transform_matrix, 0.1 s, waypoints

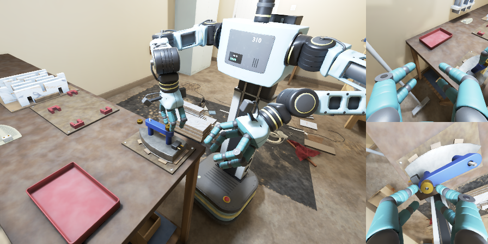R 508 -13 128, -12 4 -99, -29 -96 0, 32, tips 19 -24 131, 19 24 132, -19 24 131, -19 -24 131. L 560 206 179, 72 -40 -57, -49 -87 0, 44, tips 19 30 131, 19 -30 131, -19 -30 131, -19 30 131. Base. Camera 862 370 491, -60 -57 -57, -71 70 5
right matrix: 0.950 -0.291 -0.117 0.508 -0.288 -0.957 0.038 -0.013 -0.123 -0.002 -0.992 0.128; gripper: 0.032; thumb: 0.019 -0.024 0.131; index: 0.019 0.024 0.132; middle: -0.019 0.024 0.131; ring: -0.019 -0.024 0.131
left matrix: 0.497 -0.491 0.715 0.560 -0.279 -0.871 -0.405 0.206 0.822 0.002 -0.570 0.179; gripper: 0.044; thumb: 0.019 0.030 0.131; index: 0.019 -0.030 0.131; middle: -0.019 -0.030 0.131; ring: -0.019 0.030 0.131
base: 0.000 0.000 0.000

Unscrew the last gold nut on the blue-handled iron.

right matrix: 0.950 -0.290 -0.117 0.508 -0.287 -0.957 0.037 -0.013 -0.123 -0.002 -0.992 0.128; gripper: 0.029; thumb: 0.019 -0.021 0.131; index: 0.019 0.021 0.132; middle: -0.019 0.022 0.131; ring: -0.019 -0.022 0.131
left matrix: 0.503 -0.491 0.711 0.561 -0.276 -0.871 -0.406 0.206 0.819 0.008 -0.574 0.179; ring: -0.019 0.031 0.131
